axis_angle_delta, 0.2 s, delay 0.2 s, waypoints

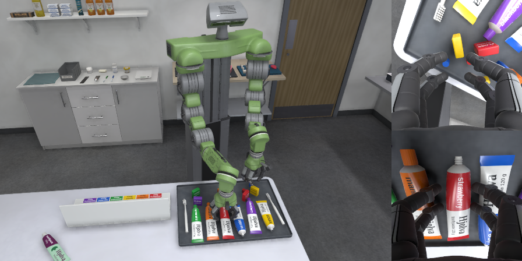R 551 -252 25, -8 3 -100, 33 94 0, 46, tips 18 -31 146, 18 31 146, -18 30 146, -18 -31 147. L 469 -51 86, 0 0 -100, 23 -97 0, 28, tips 18 21 147, 18 -22 147, -18 -22 147, -18 21 146. Base. Camera 1247 -691 1005, -77 34 -55, 41 91 -1

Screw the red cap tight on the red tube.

right position: 0.0 0.1 -0.2; rotation: -0.03 1.00 0.04 0.6; gripper: 3.2; thumb: 0.0 0.8 0.0; index: 0.0 -0.6 0.0; middle: 0.0 0.0 0.0; ring: 0.0 0.3 0.0
left position: 0.0 0.0 0.0; thumb: 0.1 -0.1 0.0; index: 0.0 0.0 0.0; middle: 0.0 0.0 0.0; ring: 0.0 0.0 0.0
base: 0.0 0.0 0.0
